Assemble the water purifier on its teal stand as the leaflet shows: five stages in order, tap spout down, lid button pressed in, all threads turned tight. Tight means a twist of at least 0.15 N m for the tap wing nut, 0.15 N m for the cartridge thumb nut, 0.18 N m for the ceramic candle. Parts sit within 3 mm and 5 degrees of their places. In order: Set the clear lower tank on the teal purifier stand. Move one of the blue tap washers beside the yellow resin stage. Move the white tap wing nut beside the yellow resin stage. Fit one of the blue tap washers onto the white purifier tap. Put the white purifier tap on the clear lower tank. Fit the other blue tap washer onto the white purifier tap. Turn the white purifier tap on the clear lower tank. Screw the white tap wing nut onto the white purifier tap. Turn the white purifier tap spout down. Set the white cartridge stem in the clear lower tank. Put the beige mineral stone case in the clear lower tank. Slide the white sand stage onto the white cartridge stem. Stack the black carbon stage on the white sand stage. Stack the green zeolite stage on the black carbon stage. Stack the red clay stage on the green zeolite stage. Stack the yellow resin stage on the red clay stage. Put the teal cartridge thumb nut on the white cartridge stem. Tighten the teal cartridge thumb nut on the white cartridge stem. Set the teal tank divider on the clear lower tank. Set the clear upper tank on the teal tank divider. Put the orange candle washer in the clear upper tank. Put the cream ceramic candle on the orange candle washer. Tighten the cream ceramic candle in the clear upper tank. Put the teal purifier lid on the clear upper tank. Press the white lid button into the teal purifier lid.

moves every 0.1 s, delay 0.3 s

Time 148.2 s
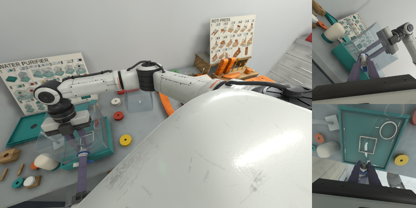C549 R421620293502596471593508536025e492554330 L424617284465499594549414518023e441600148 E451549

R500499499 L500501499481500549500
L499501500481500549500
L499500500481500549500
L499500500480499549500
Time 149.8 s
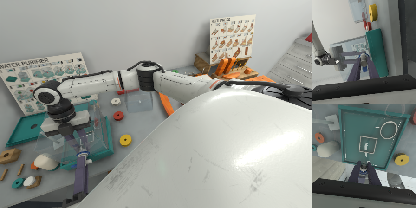C549 R421620292502596471593509536025e492554330 L424617284464501593489599495023e462603148 E451549

L499500499500499500540
L499500500500499500540
L499500500500499499540
L500500500500499499540
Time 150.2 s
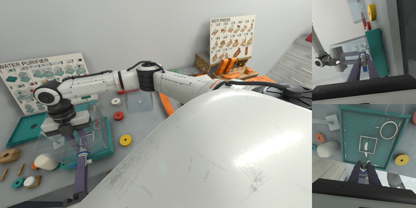C549 R421620292502596471593509536025e492554330 L424617284464501593488599495023e462603148 E451549

L500500500501500499532
L500500500501500500500
L500500500
hold
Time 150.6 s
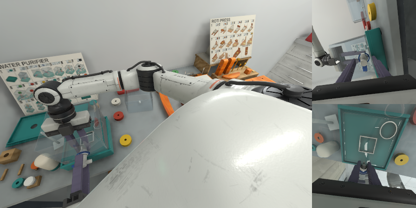C549 R421620292503596471593508536025e492554330 L424617284463501593488599494063e464603148 E451549

L500499500501500497500
L500500500503500491500
L500500500506500483500
L500500500510500474500
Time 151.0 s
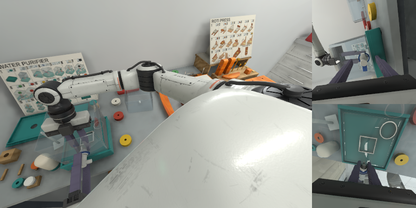C549 R421620292502596471593508536025e492554330 L424617284463500593488599495086e462603148 E451549

L500500500513500465500
L500501500516500458500
L501500500518500454500
L501501500519500452500
